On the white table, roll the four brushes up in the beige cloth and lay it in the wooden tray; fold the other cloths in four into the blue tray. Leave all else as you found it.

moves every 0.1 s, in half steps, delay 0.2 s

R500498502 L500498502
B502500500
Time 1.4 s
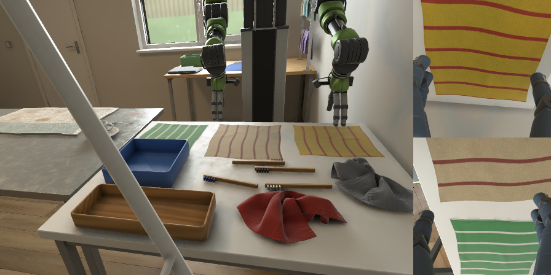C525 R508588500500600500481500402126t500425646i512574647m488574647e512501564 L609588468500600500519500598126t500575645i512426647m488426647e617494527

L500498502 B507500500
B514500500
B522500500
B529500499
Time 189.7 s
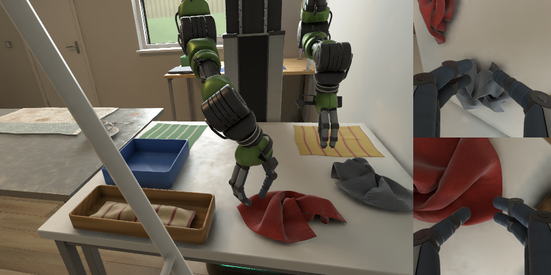C525 R522601376499599490409494459029t500476645i512522647m488522647e494513454 L580589416490587451516550585026t500522645i512479646m488479647e599523513

R500508502
R500508502
R500508502
R500510502
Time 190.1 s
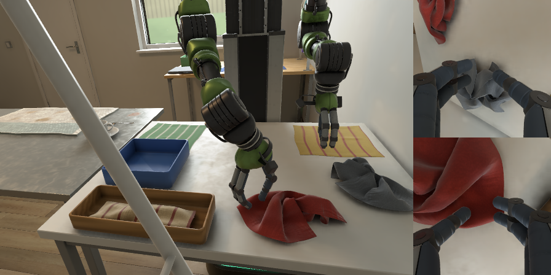C525 R523603376499599490409494459029t500476645i512522647m488522647e494512453 L580589416490587451516550585026t500522645i512479646m488479647e599523513

R500510502
R500510502
R500510502
R498508502
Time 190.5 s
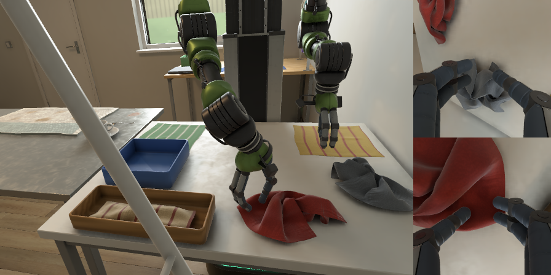C525 R523605376499599490409494459029t500476645i512522647m488522647e494511451 L580589416490587451516550585026t500522645i512479646m488479647e599523513

R498508502
R498508502
R500510502
R500510502
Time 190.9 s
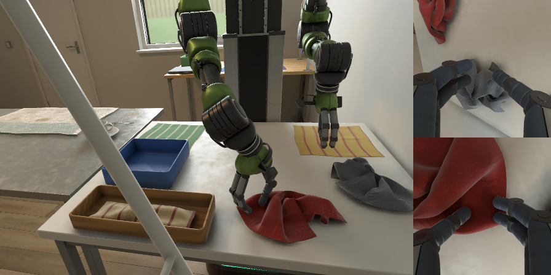C525 R522607376499599490409494459029t500476645i512522647m488522647e494510450 L580589416490587451516550585026t500522645i512479646m488479647e599523513

R500510502
hold
hold
hold
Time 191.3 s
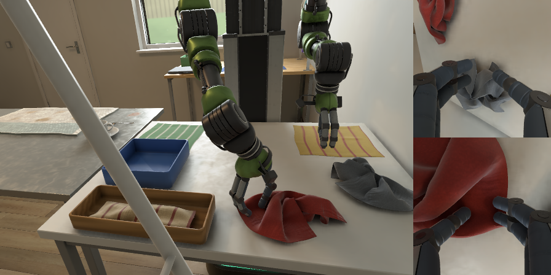C525 R522609376499599490409494459029t500476645i512522647m488522647e495508448 L580589416490587451516550585026t500522645i512479646m488479647e599523513

hold
R500500504
hold
R500502502
R500504502
hold
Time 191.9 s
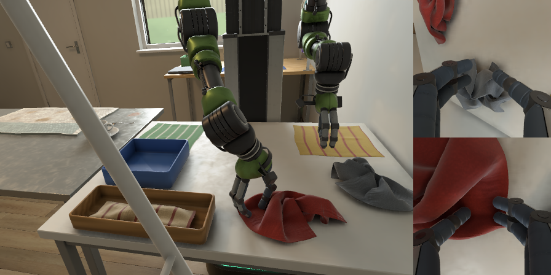C525 R522609376499599490409494459029t500476645i512522647m488522647e495508448 L580589416490587451516550585026t500522645i512479646m488479647e599523513

R500504502
R498504502
Rm500501500
R498502502
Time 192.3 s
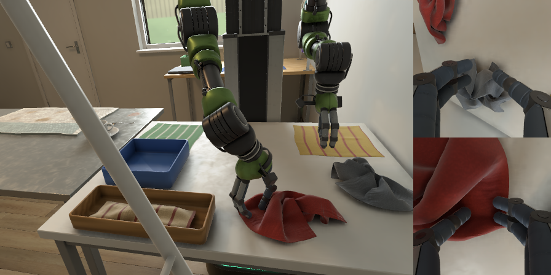C525 R523610376499599490409495459029t500477645i512522647m488523647e495507446 L580589416490587451516550585026t500522645i512479646m488479647e599523513

hold
hold
Rt500499500
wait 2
Rt500499501 L500498502
R500500502e499518512 Le500508500
Re496534522 Le500518500
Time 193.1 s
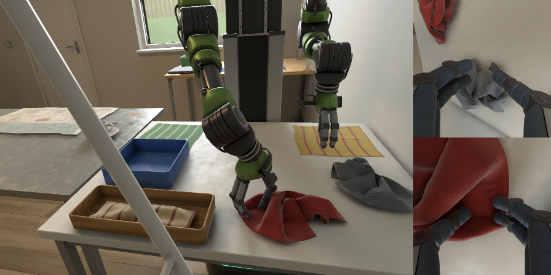C525 R523610376499599490409495459029t500476645i512522647m488523646e495507446 L580589416490587451516550585026t500522645i512479646m488479647e599523513

Re495552530 Le500528500
Re495560532 L500496502e500536500
Rt500498501e495566532 Le500542500
Re495568530 Le500546500
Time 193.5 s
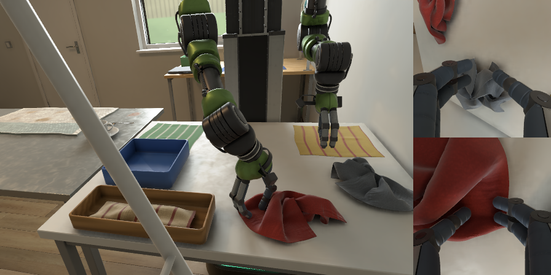C525 R523610376499599490409495459029t500476646i512522647m488523646e494514450 L580589416490587451516550585026t500522645i512479646m488479647e599527513

Rm500501501e495566528 Le500548498
Rt500498500e496560522 Le500546496
Rm500501500e496554518 L498500500e500544496
R498502504e497544514 Le500536496
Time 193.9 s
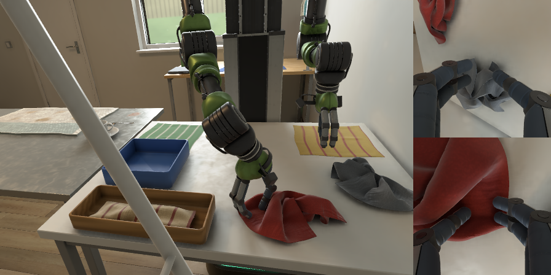C525 R523610376499599490409495459029t500476646i512522647m488523647e494525455 L580589416490587451516550585026t500522645i512479646m488479647e599535513

Re499532510 Le500528496
L500500502
hold
hold
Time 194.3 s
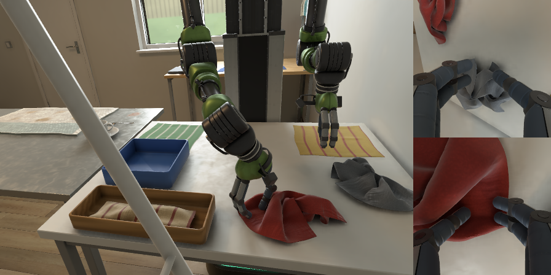C525 R523610376499599490409495459030t500476645i512522647m488523646e493532457 L580589416490587451516550585026t500522645i512479646m488479647e599540513

hold
R498504502502500500500
R498504500506500499500
R496504500508500499500
R496504500510500499500
R496504500512500499500t500499501m500501501
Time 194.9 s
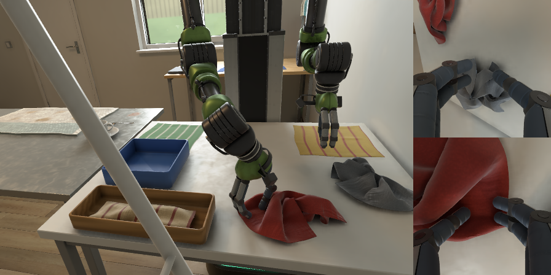C525 R522610376499600492409496459030t500476645i512522647m488523646e493530455 L580589416490587451516550585026t500522645i512479646m488479647e599540513

R496504500512500499500
R496504500510500499500
Rt500501500
Rm500503501
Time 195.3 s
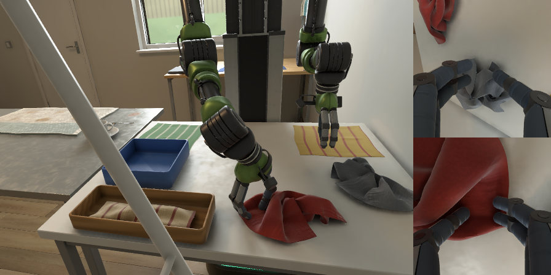C525 R522610376500600498409499459031t500474646i512522647m488522646e494527450 L580589416490587451516550585026t500522645i512479646m488479647e599540513

hold
Rt500501500i500501500
Rt500501500m500504501
Rt500506500i500495500m500497501
Rm500496500
Rt500506499
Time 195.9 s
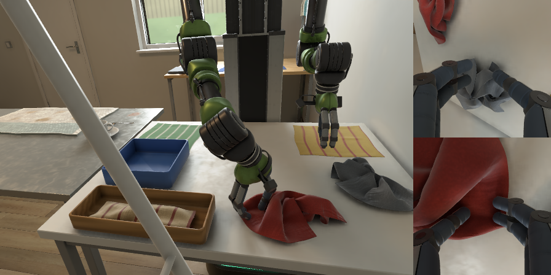C525 R522610375500600500409500459028t500477646i512522646m488521646e494526449 L580589416490587451516550585026t500522645i512479646m488479647e599540513

Rt500506499i500495500m500496500
R500502504t500505500i500495500m500496501
Rt500504500
R500504504t500504500i500495500m500496500
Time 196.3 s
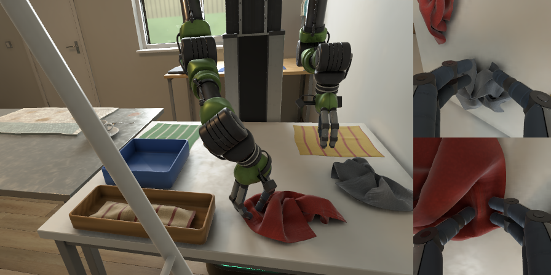C525 R522610375500600500409500459014t500484645i512515646m488516646e494526449 L580589416490587451516550585026t500522645i512479646m488479647e599540513

Rt500505500i500495500m500496500
Ri500495500m500496500
Rt500504500i500496500m500497501
Rt500504500i500496500m500497501
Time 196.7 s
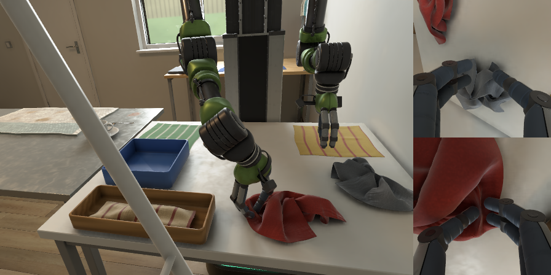C525 R522610375500600500409500459004t500489645i512510646m488511646e494526449 L580589416490587451516550585026t500522645i512479646m488479647e599540513

Rt500504500i500496500m500497501
Rt500505500i500496500m500496500
Rt500505500i500495500m500496500
R500504504t500501500i500494500m500496501
R500504504t500500499i500493499m500495500
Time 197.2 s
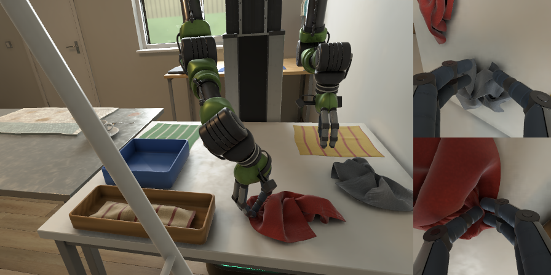C525 R522610375500600500409500459000t500492647i512506648m488507647e493526449 L580589416490587451516550585026t500522645i512479646m488479647e599540513

Rt500504498i500497498m500498499
Rt500514494i500491495m500493496
Rt500523488i500485491m500486492
R500502504t500528484i500479489m500481490
hold
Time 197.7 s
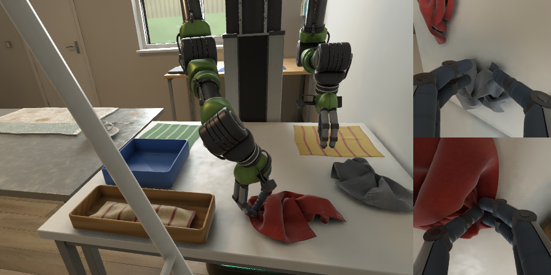C525 R522610376500600500409500459000t500494645i512504647m488505646e494527449 L580589416490587451516550585026t500522645i512479646m488479647e599540513

R500502504
R500504504
Ri500480489
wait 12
R498498504 L495500491500498502500i500499500
R493490505498498502500 L488500481500494502500
R491482505496496502500 L483500468502492504500
R491476505494496501500t500525485 L479502462502490504500
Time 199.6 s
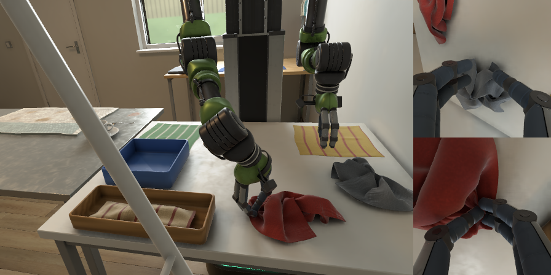C525 R522610376500600500409500459000t500495645i512504647m488505646e493527450 L580589415490587451516550585026t500522645i512479646m488479647e599541511

R491472505494494501500 L476502456501490506500
R489474507494494501500 L472502453501488506500
R487478507494492501500 L471502447501486508500
R485484507496490502500 L469502445503486508500
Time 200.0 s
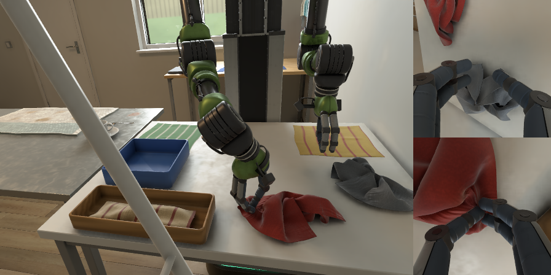C525 R520606376499600497410498456000t500495645i512504647m488505646e493530454 L576590408490587451509549586027t500522645i512478646m488479647e598543503

R485488507496488502500 L467502441503484508500
R485488507498488504500 L464502438503484508500
R483488506496488504500 L464504436501484508500
R483488508498488502500 L462504436501484508500
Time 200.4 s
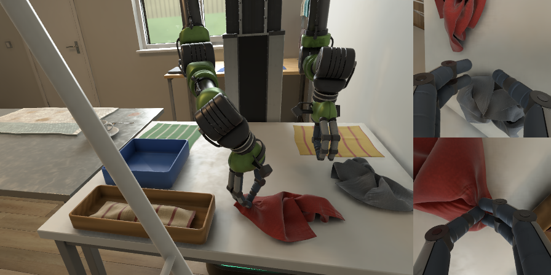C525 R518604377499600494413496451000t500495645i512504647m488505646e492531457 L571590398491587452499548588027t500522645i512478646m488479647e595545492

R481490508496486502500 L462504436505484509500
R483490508498486502500 L462502436507486507500
R483492508496486502500 L462502436512486505500
R483492506498488502500 L462504436512488503500
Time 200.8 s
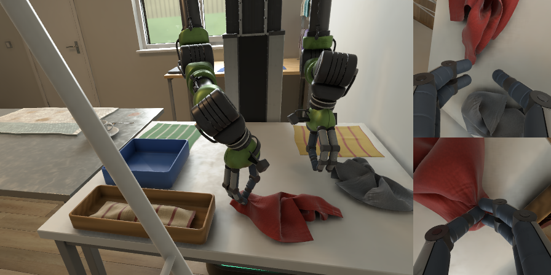C525 R515602378498600492417493444000t500495645i512504647m488505646e491533458 L565591387491588453488546588027t500522645i512478646m488479647e592545479

R483494508496488502500 L464502438512488503500
R483494508498488502500 L463502440512488503500
R483494508498488502500 L465502445512488503500
R483494508498490502500 L467504449512490503500
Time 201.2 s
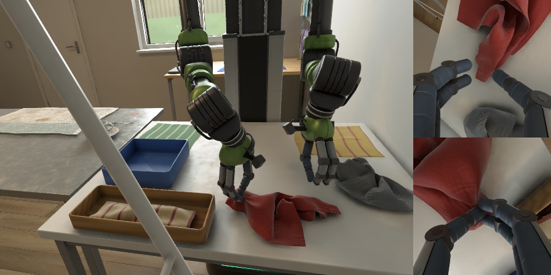C525 R512601379498599489422491438000t500495645i512504646m488505646e490534460 L558592376493591459481539590027t500522645i512478646m488479647e588543464

R485496507496490502500 L470504453510492503500
R487498507496492502500 L474502457508492503500
R489498507498492502500 L475500464508492503500
R489498507498494502500 L479500470506494503500
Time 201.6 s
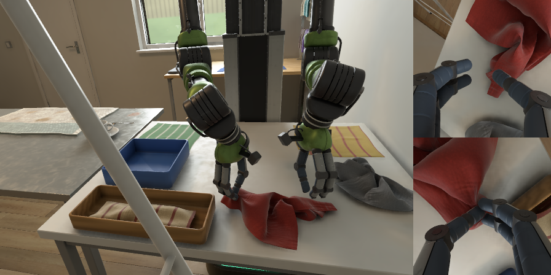C525 R510600380497599488426490434000t500495645i512504646m488505646e489534461 L553593367494593465475533591027t500522645i512478646m488479647e584539453

hold
L495500493
L498498500
hold
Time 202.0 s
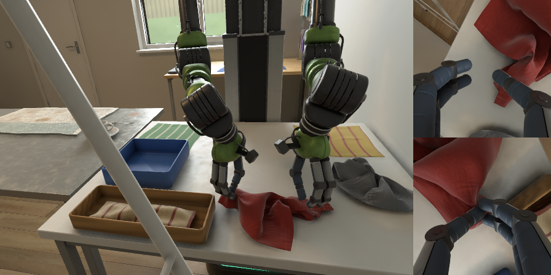C525 R508600381497599486428488432000t500495645i512504646m488505646e489535462 L549593362494595468472529591027t500522645i512478646m488479647e583537447

hold
L496500500502494500500
L492500497504490502500
L488500495506484503500
L487500493508482503500
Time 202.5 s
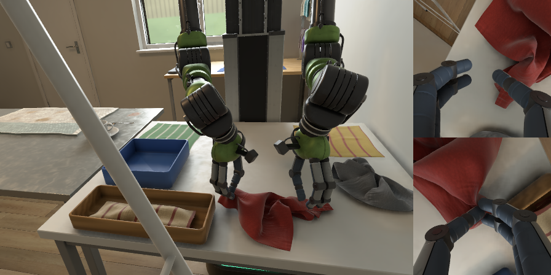C525 R508600381497599486428488432000t500495645i512504646m488505646e489535462 L549593362494595468470529591027t500522645i512478646m488479647e582537446

L485500493508478503500
L483502492510476505500
L481504492510474505500
L481506490512472505500
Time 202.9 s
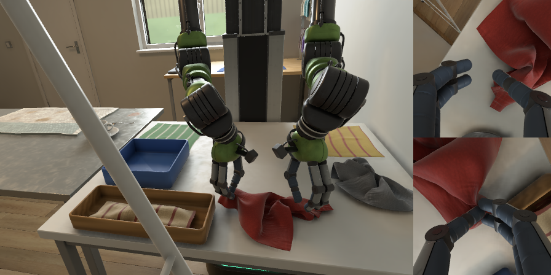C525 R508600381497599486428488432000t500495645i512504646m488505646e489535462 L547594360496596472460524588027t500522645i512478646m488479647e581535443

L479508490512472505500
L477510490511470507500
L477510490511470507500
L475512490512470505500
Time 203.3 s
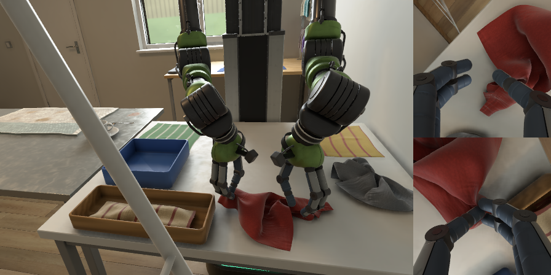C525 R508600381497599486428488432000t500495645i512504646m488505646e489535462 L543595359497598478445517582027t500522645i512478646m488479647e580533439

L475512490512470505500
L473514489512470503500
L471514489512470503500
L469518489512472501500
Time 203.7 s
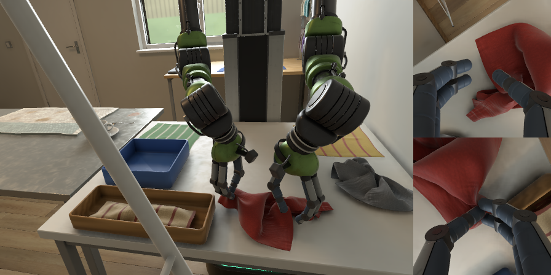C525 R508600381497599486428488432000t500495645i512504646m488505646e489535462 L539598357498599485431509571027t500522645i512478646m488479647e578530434

L471520489512472501500
L475524492510474501500
L482526494510476501500
L488528497508480501500
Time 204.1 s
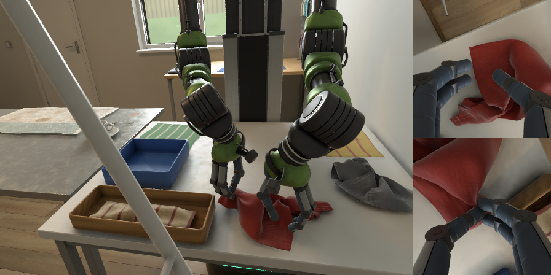C525 R508600381497599486428488432000t500495645i512504646m488505646e489535462 L534601355499600492419504559027t500522645i512478646m488479647e575525428

L494534499510486499500
L498536502508492499500
L500526502506498499500
hold
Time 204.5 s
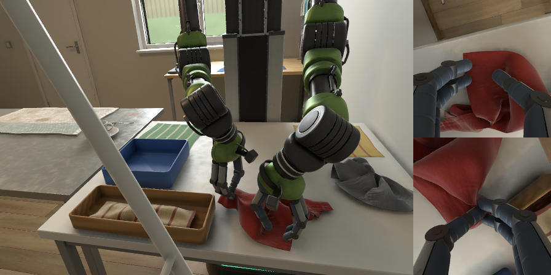C525 R508600381497599486428488432000t500495645i512504646m488505646e489535462 L532607354500600498413501550027t500522645i512478646m488479647e573519422

hold
hold
hold
hold
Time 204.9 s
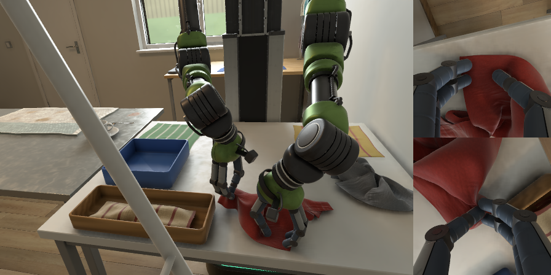C525 R508600381497599486428488432000t500495645i512504646m488505646e489535462 L532610354500600500413500549027t500522645i512478646m488479647e572517420

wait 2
L502496504
hold
L502496504
hold
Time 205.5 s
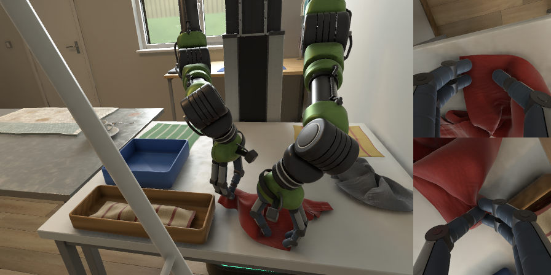C525 R508600381497599486428488432000t500495645i512504646m488505646e489535462 L532610354500600500413500549027t500522645i512478646m488479647e572517420

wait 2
L502500504
L502504504
L502506504
L500504502
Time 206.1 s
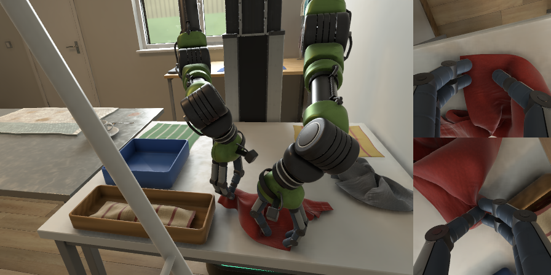C525 R508600381497599486428488432000t500495645i512504646m488505646e489535462 L532610354500600500413500549027t500522645i512478646m488479647e572517420

L500506504
L500504504
Lt500501501
L502502504t500496501i500504501m500504501
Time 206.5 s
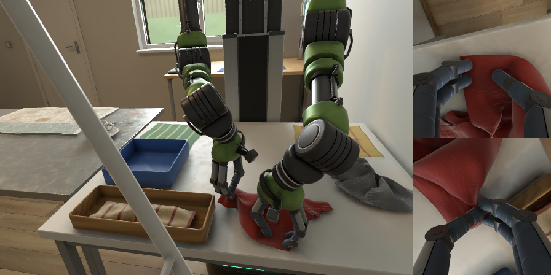C525 R508600381497599486428488432000t500495645i512504646m488505646e489535462 L532610354500600500413500549026t500522645i512479646m488479646e571515418

hold
Lt500495500i500505500m500505500
Lt500494500i500506500m500505500
Lt500495500i500505500m500505500
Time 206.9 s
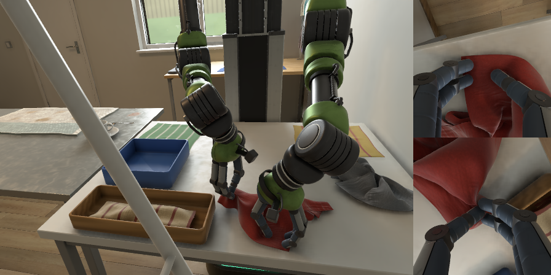C525 R508600381497599486428488432000t500495645i512504646m488505646e489535462 L532610353500600500413500549020t500519646i512482647m488482647e572515418

Lt500495500i500505500m500505500
Lt500495500i500505500m500505500
Lt500495500i500505500m500505500
Lt500495500i500505500m500505500
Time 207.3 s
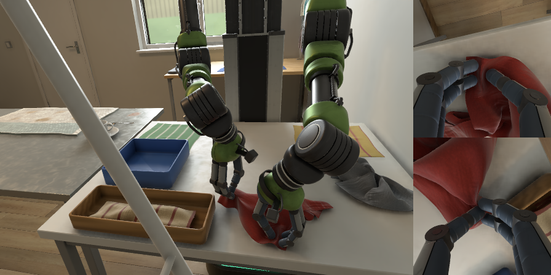C525 R508600381497599486428488432000t500495645i512504646m488505646e489535462 L532610353500600500413500549007t500513645i512488646m488488646e572515418

Lt500496500i500505500m500504500
Lt500495500i500505500m500505500
Lt500500499i500505500m500505500
Lt500500499i500506499m500506499
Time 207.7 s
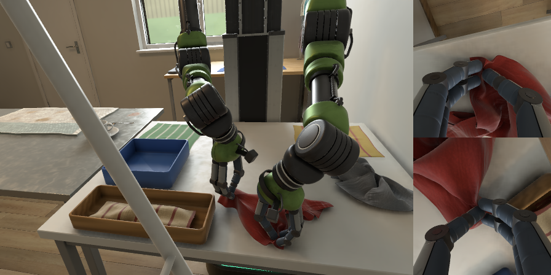C525 R508600381497599486428488432000t500495645i512504646m488505646e489535462 L532610353500600500413500549000t500509646i512493647m488492647e572515418

Lt500498499i500505499m500502499
Lt500487495i500507496m500508496
L501502508t500478490i500514493m500514493
Lt500473484i500519489m500520489
L501502506t500476485
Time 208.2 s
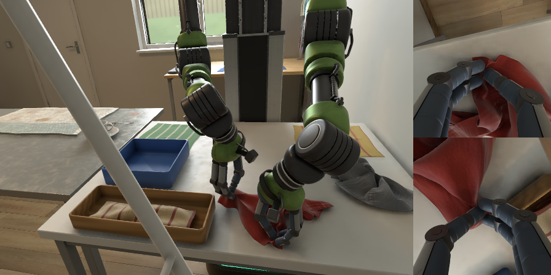C525 R508600381497599486428488432000t500495645i512504646m488505646e489535462 L532610353500600500413500549000t500508645i512495647m488495646e572516419

hold
Lt500477486m500518491
L502502504
hold
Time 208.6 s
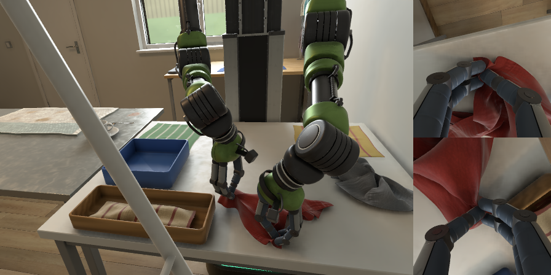C525 R508600381497599486428488432000t500495645i512504646m488505646e489535462 L532610354500600500413500549000t500506644i512496646m488496646e572516419

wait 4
L501504506
hold
L501502506
hold
hold
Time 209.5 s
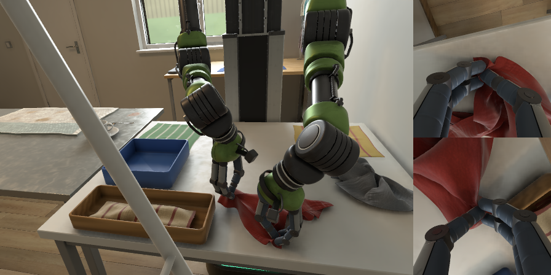C525 R508600381497599486428488432000t500495645i512504646m488505646e489535462 L532610354500600500413500549000t500506644i512496646m488496646e572516419

hold
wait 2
R500496504498498500500 L501494508
R497492506 L503484510500498500500
R495488508496498502500 L505472514
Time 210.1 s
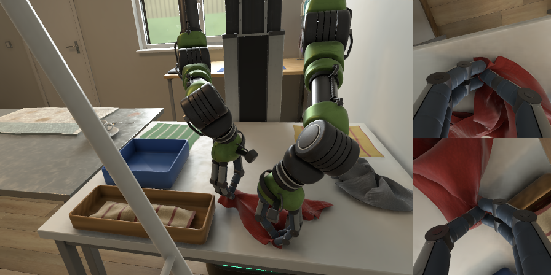C525 R508600381497599486428488432000t500495645i512504646m488505646e489535462 L532610354500600500413500549000t500506644i512496646m488496646e572516419

R493484509494500501500 L506464519500496500500
R493482511492500501500 L508460523
R493482513492500501500 L508460525500496500500
R491482513490500501500 L510462527
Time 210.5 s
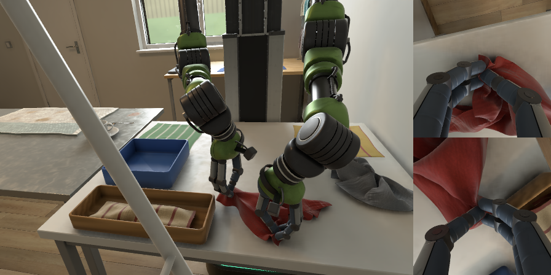C525 R507598381497599484429486431000t500495645i512504646m488505646e489536466 L532606356500600500412500548000t500506644i512496646m488496646e574524427

R491482513490498501500 L509462529502496500500
R491482515490498501500 L509464533
R490480517490500503500 L509464537
R488480519490500503500 L510466543500498500500
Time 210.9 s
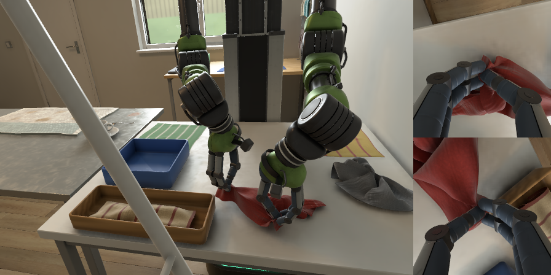C525 R506595383496597478429482432000t500495645i512504646m488505646e488539471 L534600360500600500411500546000t500506644i512496646m488496646e577529434

R488480517490500503500 L512466547
R488482517490500501500 L511468549500498500500
R488482517490500501500 L511472549
R488484519492500501500 L509476549500498500500
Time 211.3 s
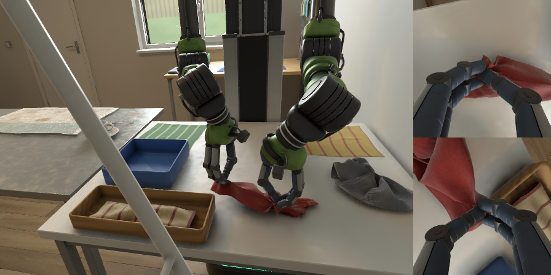C525 R504592386495596472429477433000t500495645i512504646m488505646e487541476 L536594367500600500411500545000t500506644i512496646m488496646e579534442

R488484519492500501500 L509480549
R488486517492500501500 L510484547
R489488515492500501500 L510486545
R491490515494500501500 L508488541500498500500
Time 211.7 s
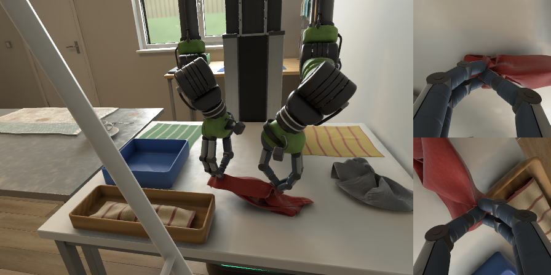C525 R502589389494594467430473434000t500495645i512504646m488505646e487542482 L537590375500600500410500544000t500506644i512496646m488496646e582538450

R493492511494500501500 L507492535
R495494510 L506496525
hold
hold
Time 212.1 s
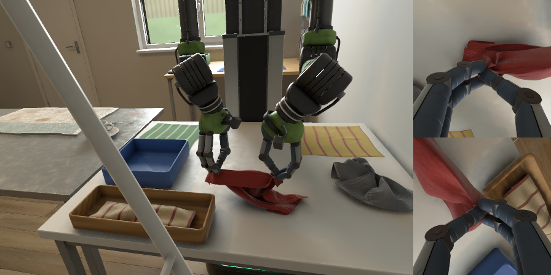C525 R500588391494593464430470435000t500495645i512504646m488505646e486543485 L539588382500600500410500543000t500506644i512496646m488496646e584540456

hold
hold
hold
L500498502
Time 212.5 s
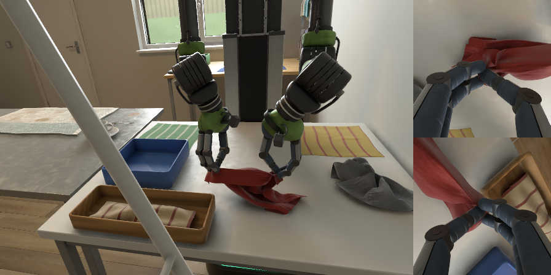C525 R500588391493593463430470436000t500495645i512504646m488505646e486543486 L539588382500600500410500543000t500506644i512496646m488496646e584541456

L500500500
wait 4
R500496502 L500496502
R500488502e500490496 L500486502e498490496
R500474502e500476496 L500472502e498474496
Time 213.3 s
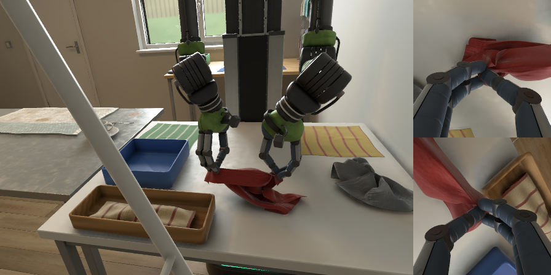C525 R500588391493593463430470436000t500495645i512504646m488505646e486543486 L539588382500600500410500543000t500506644i512496646m488496646e584541456

R500456500e500458496 L500456502e498458496
R500442502e500448496 L500444502e498448496
R502434502e500446496 L500436502e498444496
R502436502e500446496 L500436502e498444496
